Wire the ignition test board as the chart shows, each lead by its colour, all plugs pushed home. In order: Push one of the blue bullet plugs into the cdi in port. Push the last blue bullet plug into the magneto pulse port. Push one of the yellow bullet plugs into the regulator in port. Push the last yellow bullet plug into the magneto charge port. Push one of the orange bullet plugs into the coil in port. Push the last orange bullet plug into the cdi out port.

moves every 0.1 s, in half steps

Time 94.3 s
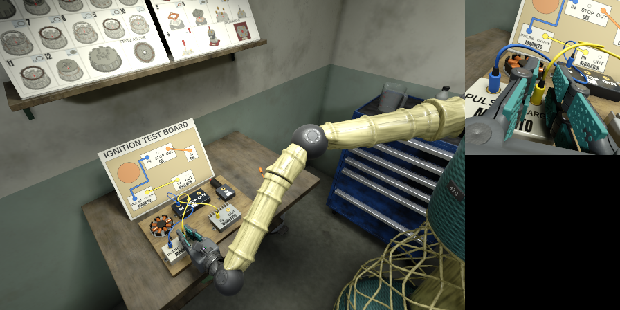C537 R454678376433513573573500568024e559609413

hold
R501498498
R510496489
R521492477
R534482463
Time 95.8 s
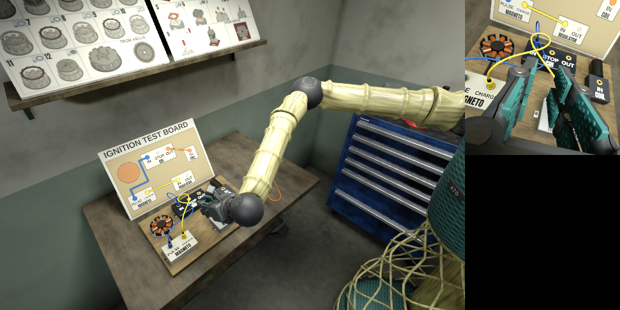C537 R475652388447563557573500568024e563584457

R535490586458500461500
R535496586458500461500
R536500584460498460500
R533504579464486461500
R529506569469470464505
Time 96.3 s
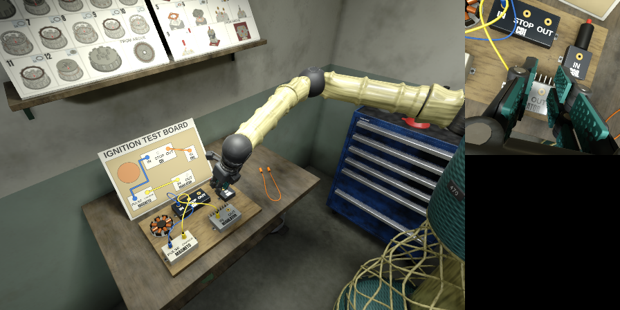C537 R485651410474593527570500571024e576587486

R525508562473458465500
R523510556478454468509
R524510552483452469500
R524510548487448470505e521520528
R522510542490446474500e515516519
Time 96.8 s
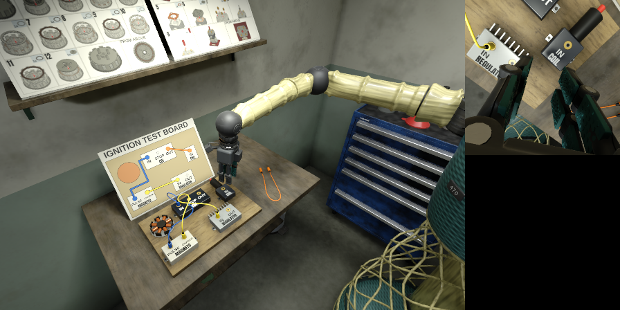C537 R492653425497600502534499594038e586592500

R524512540495446477504e509510512
R526512539499444480500e506508507
R527510537501442485504
R529510536500440492500
R531512536501440498505
